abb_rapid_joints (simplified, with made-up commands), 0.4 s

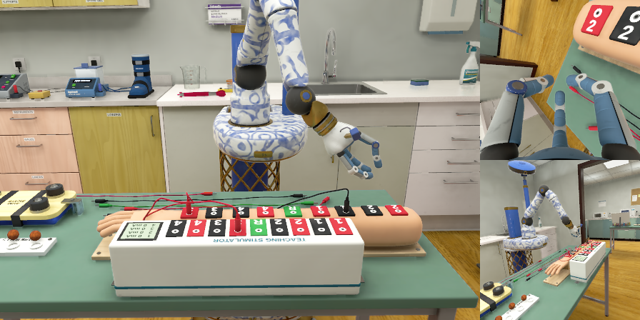R joints -12 35 7 119 89 36 37, 472 297 948, 14 71 -69, -13 -67 -73, 24, tips 0 -20 147, 17 10 146, -18 10 147. Torso joints 582. Base. Camera 1356 -24 1297, -94 -1 -34, -1 100 -2
MoveAbsJ [-11.5,35.1,6.9,119.5,89.2,36.4,36.6], v10, fine, tool0;
g_MoveTo 24.3;
Set_thumb [0.0,-20.0,146.6];
Set_index [17.4,10.2,146.3];
Set_middle [-17.5,10.1,146.7];
Set_torso [581.5];
Set_base [0.0,0.0,0.0];

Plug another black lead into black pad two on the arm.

MoveAbsJ [-12.0,48.9,7.1,116.4,103.2,36.1,18.2], v300, fine, tool0;
g_MoveTo 24.5;
Set_index [17.4,10.3,146.2];
Set_middle [-17.8,9.9,147.2];
Set_base [0.0,-0.1,0.0];
